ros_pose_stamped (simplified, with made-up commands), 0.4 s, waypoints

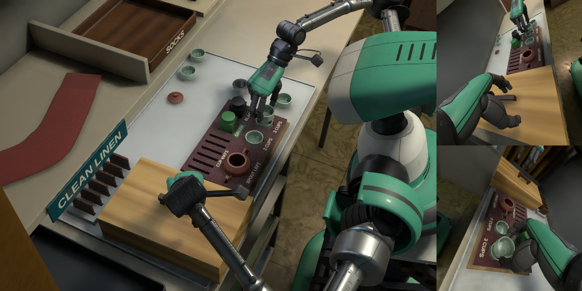R 432 -122 890, 0 0 -100, 35 94 0, 44, tips 16 17 124, 24 76 125, 6 75 125, -10 43 55, -22 42 51. L 467 293 957, 0 0 -100, -43 90 0, 62, tips 15 -8 124, 24 -85 126, 6 -85 125, -10 -40 66, -21 -40 59. Base. Camera 202 840 1866, 24 -61 -76, -93 -36 0
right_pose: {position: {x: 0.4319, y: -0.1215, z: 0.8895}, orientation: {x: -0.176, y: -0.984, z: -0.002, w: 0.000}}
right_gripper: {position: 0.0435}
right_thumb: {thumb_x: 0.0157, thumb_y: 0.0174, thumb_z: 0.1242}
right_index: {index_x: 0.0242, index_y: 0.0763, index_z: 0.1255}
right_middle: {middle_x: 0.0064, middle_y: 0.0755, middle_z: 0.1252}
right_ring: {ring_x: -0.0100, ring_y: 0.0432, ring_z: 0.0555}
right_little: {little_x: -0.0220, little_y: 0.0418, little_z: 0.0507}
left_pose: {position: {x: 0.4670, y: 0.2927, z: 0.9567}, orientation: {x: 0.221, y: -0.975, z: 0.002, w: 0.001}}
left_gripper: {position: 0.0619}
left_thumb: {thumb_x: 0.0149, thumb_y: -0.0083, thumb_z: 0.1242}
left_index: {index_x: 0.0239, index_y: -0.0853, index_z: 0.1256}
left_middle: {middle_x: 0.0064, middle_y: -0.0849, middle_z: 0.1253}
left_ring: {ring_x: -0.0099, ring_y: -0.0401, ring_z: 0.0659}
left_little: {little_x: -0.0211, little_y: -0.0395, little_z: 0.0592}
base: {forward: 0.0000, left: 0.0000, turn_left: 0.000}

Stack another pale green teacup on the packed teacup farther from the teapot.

right_pose: {position: {x: 0.4341, y: -0.1241, z: 0.8842}, orientation: {x: -0.176, y: -0.984, z: -0.003, w: 0.001}}
right_gripper: {position: 0.0287}
right_thumb: {thumb_x: 0.0163, thumb_y: 0.0318, thumb_z: 0.1216}
right_index: {index_x: 0.0225, index_y: 0.0687, index_z: 0.1245}
right_middle: {middle_x: 0.0063, middle_y: 0.0685, middle_z: 0.1233}
right_ring: {ring_x: -0.0101, ring_y: 0.0434, ring_z: 0.0554}
right_little: {little_x: -0.0216, little_y: 0.0418, little_z: 0.0506}
left_pose: {position: {x: 0.4668, y: 0.2924, z: 0.9572}, orientation: {x: 0.221, y: -0.975, z: 0.002, w: 0.000}}
left_gripper: {position: 0.0617}
left_thumb: {thumb_x: 0.0150, thumb_y: -0.0083, thumb_z: 0.1243}
left_index: {index_x: 0.0238, index_y: -0.0855, index_z: 0.1256}
left_middle: {middle_x: 0.0064, middle_y: -0.0850, middle_z: 0.1252}
left_ring: {ring_x: -0.0099, ring_y: -0.0400, ring_z: 0.0658}
left_little: {little_x: -0.0217, little_y: -0.0395, little_z: 0.0594}
base: {forward: -0.0003, left: -0.0002, turn_left: -0.001}
